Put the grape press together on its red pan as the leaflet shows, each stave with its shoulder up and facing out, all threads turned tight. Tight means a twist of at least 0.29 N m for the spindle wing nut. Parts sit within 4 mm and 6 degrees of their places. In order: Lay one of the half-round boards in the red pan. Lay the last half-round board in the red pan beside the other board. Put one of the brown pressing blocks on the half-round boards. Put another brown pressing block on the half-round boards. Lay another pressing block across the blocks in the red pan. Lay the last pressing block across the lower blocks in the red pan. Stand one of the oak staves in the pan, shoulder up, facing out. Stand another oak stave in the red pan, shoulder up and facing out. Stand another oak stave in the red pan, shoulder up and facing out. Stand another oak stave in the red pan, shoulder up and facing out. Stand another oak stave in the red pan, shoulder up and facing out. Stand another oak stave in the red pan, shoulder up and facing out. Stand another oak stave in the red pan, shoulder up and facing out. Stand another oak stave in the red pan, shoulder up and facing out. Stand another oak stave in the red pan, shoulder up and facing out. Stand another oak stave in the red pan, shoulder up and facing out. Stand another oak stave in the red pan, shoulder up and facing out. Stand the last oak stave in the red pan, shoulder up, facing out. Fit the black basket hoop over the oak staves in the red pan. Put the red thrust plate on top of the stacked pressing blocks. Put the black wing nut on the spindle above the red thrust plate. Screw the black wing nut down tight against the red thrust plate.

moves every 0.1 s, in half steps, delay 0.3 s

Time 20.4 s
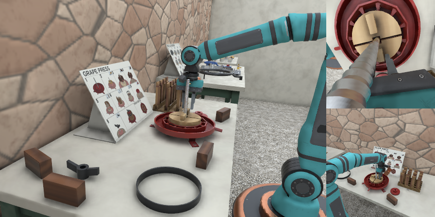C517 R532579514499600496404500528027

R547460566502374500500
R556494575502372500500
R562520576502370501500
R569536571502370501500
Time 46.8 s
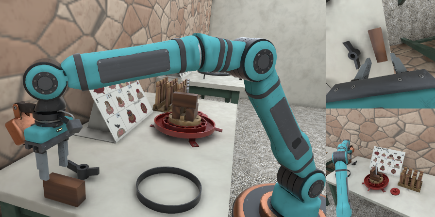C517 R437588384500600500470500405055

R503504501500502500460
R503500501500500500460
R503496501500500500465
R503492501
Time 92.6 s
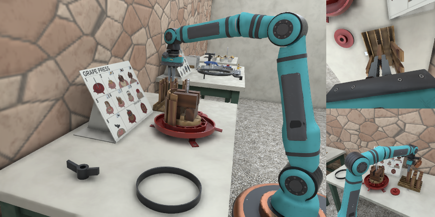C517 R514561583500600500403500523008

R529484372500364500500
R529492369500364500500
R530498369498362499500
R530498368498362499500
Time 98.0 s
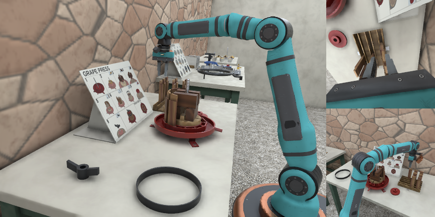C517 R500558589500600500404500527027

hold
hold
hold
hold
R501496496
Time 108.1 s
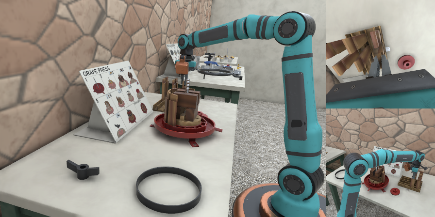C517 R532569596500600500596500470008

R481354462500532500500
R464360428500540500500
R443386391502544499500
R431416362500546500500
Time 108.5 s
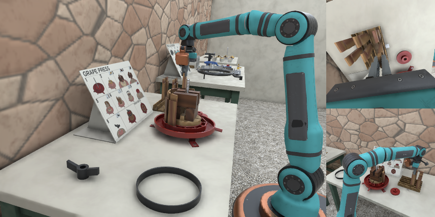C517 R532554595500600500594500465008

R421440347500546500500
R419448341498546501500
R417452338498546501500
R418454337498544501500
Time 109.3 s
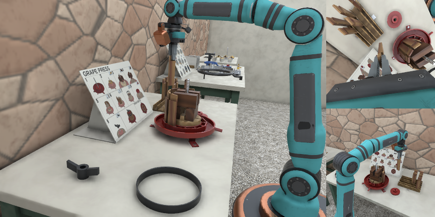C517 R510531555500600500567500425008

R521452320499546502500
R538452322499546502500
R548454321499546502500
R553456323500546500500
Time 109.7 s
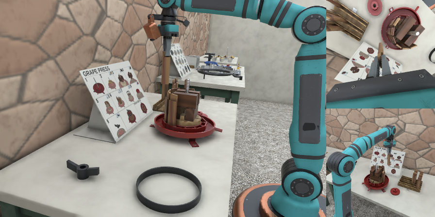C517 R505524528500600500546500411008

R553456324498546499500
R552468328498546499500
R549510351498546500500
R545562383498546500500
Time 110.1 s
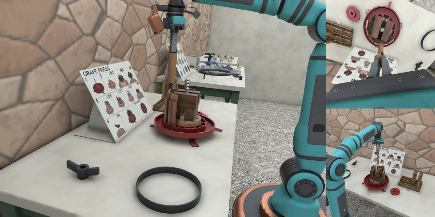C517 R511517501500600501523501403008

R533618434498546500500
R524652478498546500500
R514666507498544502500
R512658519500540502500
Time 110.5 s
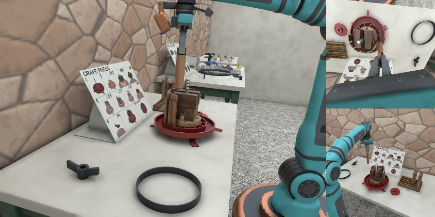C517 R518519478500600501498501400008

R512628524500528502500
R512590524
R510550520
R506522513500502500500
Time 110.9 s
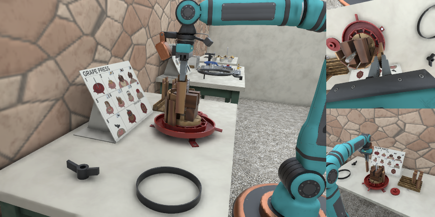C517 R520544478500600500475500403008

hold
hold
hold
hold
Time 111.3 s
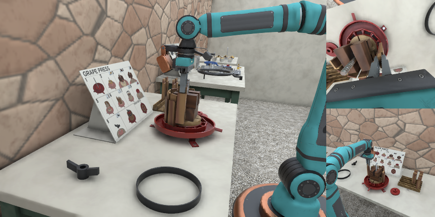C517 R522554481500600500471500404008

R507506510
R510518520
R511532522
R509540514
R504542507
R502538501
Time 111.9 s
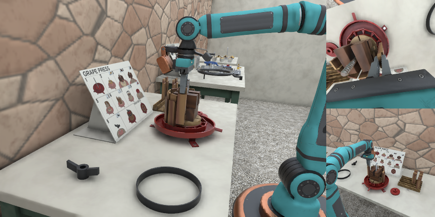C517 R522555482500600500471500404008

R502526501
R502516499
R502506499
hold
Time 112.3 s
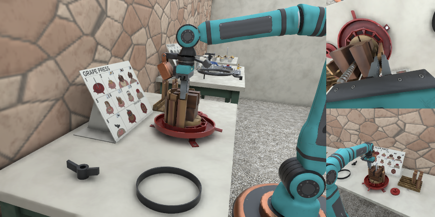C517 R523561484500600500471500404008

hold
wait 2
R502498499498500501510
R502498499498500501506
hold
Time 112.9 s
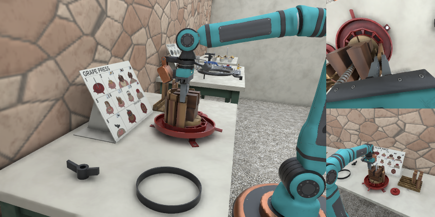C517 R523564484500600500471500404008

hold
R502492499
R502472501
R501446504500498500500
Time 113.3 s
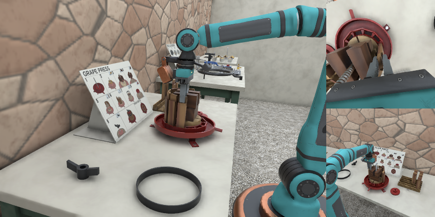C517 R523564484500600499471499404014

R498418513501494502500
R493406531501484502500
R482416572500468500500
R471438614500450500500
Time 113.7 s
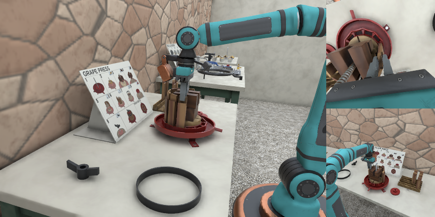C517 R523561484500600499471499404014

R463468648502440500500
R460492665502434500513
R462506669502430500500
R466516672502430500500
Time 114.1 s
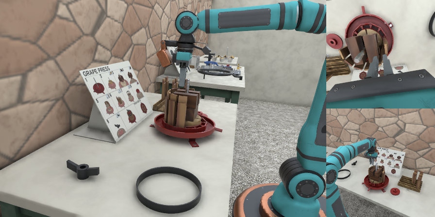C517 R520548493499600499484499401014

R473518674502430500500
R480520676502430500500
R490520677502430501500
R496522678502430501500
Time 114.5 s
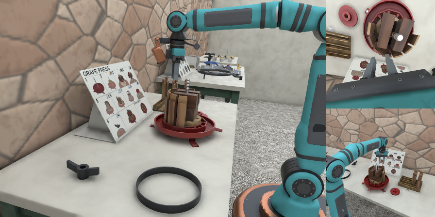C517 R514548518500600499520499402027

R506522677503430499500
R511522677503430499500
R518520676503430500500
R524520674503430500500
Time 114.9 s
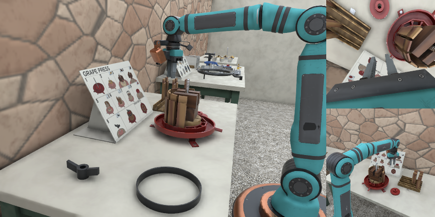C517 R511551545500600499555499416027

R527520667503432500500
R527518652503438500500
R523514625502454499500
R518510595502470499500
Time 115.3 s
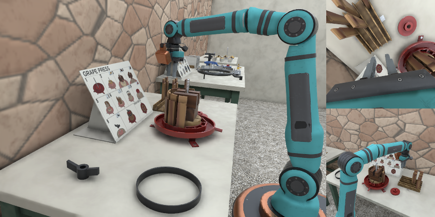C517 R513555573500600499582500442027

R512506560502484499500
hold
hold
R503496501
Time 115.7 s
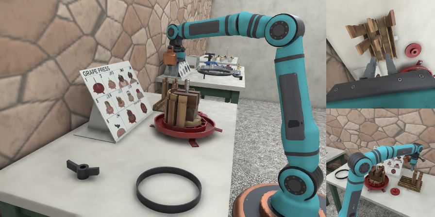C517 R517558594500600499595500467027

hold
hold
R501522498
R501546498
R501562497
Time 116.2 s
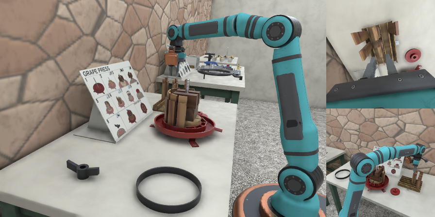C517 R517558598500600500596500471027

R502558499
R501538497
R501520497500500500473
hold
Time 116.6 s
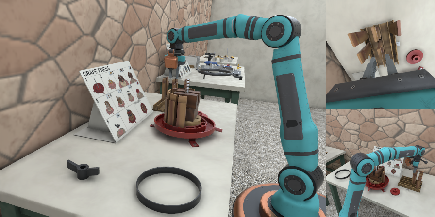C517 R517564598500600500596500470027

hold
hold
R501494497
R501470497
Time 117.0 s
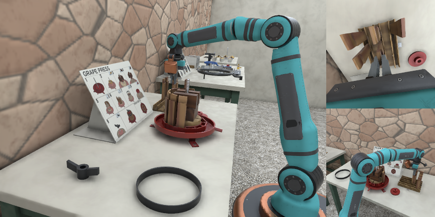C517 R517569598500600500596500470008

R501440497500502500500
R503398497500508500500
R512370490500514500500
R536364469500520500500
R568378441500526500500
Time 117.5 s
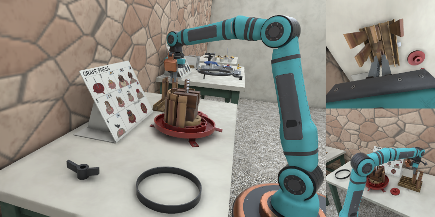C517 R517565598500600500595500470008

R602416413500528500500
R624452392500530500500
R635482383500530500500
R638494378500530500500
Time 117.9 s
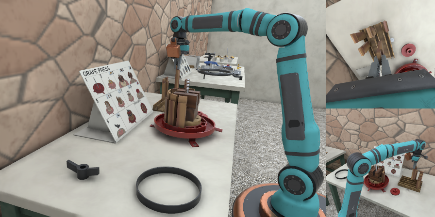C517 R523546593500600500592500460008

R640498377500530500500
R641500378500532500500
R642500378499532498500
R640500377499532498500
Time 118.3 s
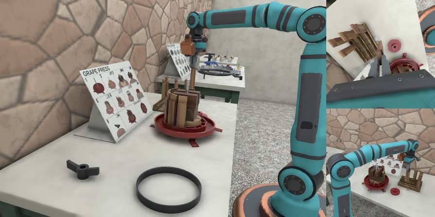C517 R543542576500600500584501446008

R632500370499530498500
R613500362500530500500
R564500350500530500500
R509500343500530500500
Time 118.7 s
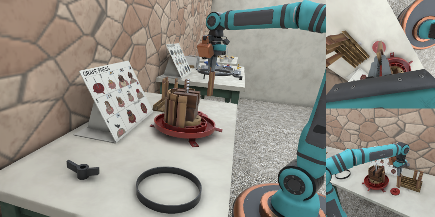C517 R565543557500600500573500432008

R458502343499530499500
R423502347497530500500
R408502352497530500500
R401500355498528503500
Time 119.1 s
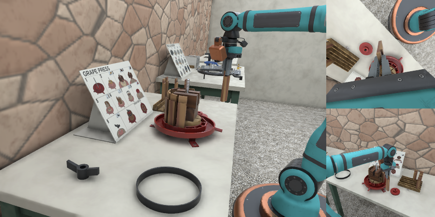C517 R574543534500600501561501421008

R398498354498528503500
R394498350498530503500
R393498347497530501500
R393502348497530501500
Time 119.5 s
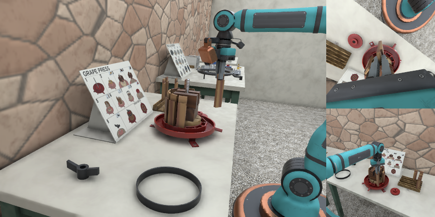C517 R561544511501600501548500412008

R393516366497530501500
R398534391497528501500
R419546438497520501500
R444548484498512501500
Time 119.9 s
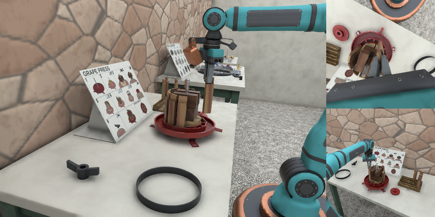C517 R545545488501600501533501406008

R471534509
hold
hold
hold
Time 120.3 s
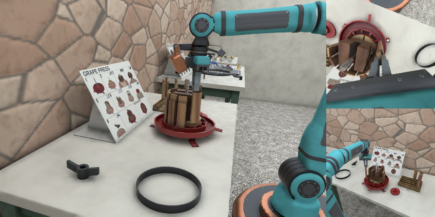C517 R532552479500600500523500403008

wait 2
R499508512
R499520524
R499536524
R500542516
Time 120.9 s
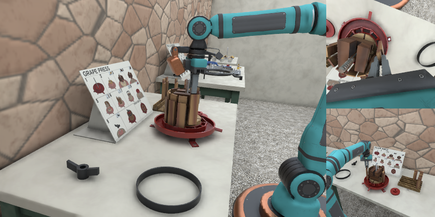C517 R531553480500600500522500402008

R503542507502500500500
R502536502
R502526500
R502516500
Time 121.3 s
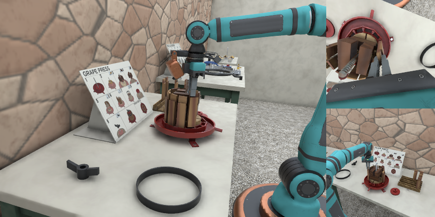C517 R531558483500600499522499402008

R502508500
hold
hold
R502500498500500500510
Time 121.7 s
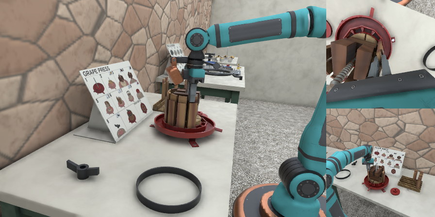C517 R531563484500600500522500403008

R502500498500500500506
hold
hold
R502492500
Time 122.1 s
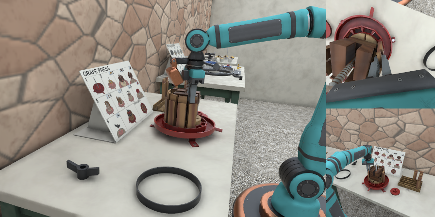C517 R531564484500600500522500403017

R502468500
R502440500500498500500
R502406500500494500500
R501384504500488500500
